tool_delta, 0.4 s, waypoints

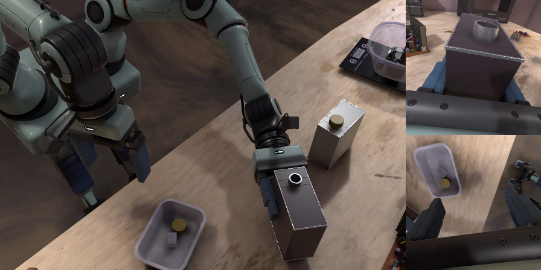R -141 554 431, 10 99 -4, -92 11 38, 94. L 165 649 404, 15 11 -98, -99 0 -16, 60. Camera 724, 1 74 67, 100 -1 0

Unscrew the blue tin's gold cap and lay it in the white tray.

R500500500500500500500 L490474539507500500490
